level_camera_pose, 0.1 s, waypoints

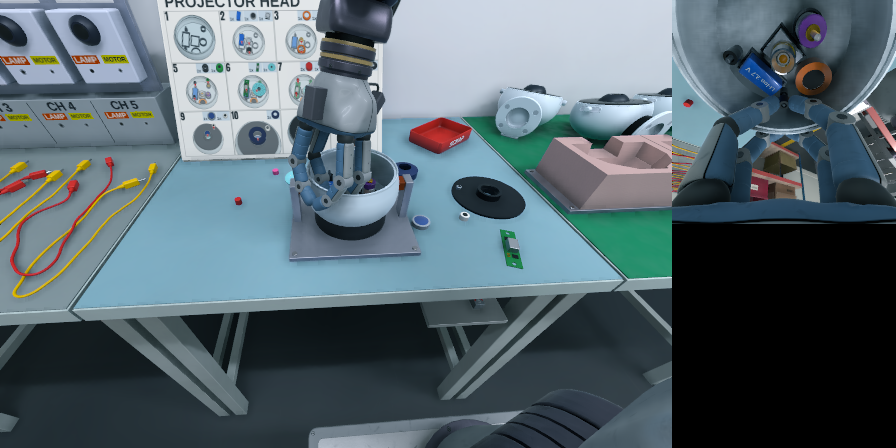R -17 226 300, -17 96 -21, 77 0 -64, 8, tips 18 -12 147, 18 13 147, -18 7 146, -18 -7 145. Base. Head -4 43. Camera 1071, 0 68 73, 100 0 0
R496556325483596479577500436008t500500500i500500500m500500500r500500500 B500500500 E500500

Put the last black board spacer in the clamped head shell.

R496556325482596479577500436012t500498500i500502500m500502500r500498500 E499500
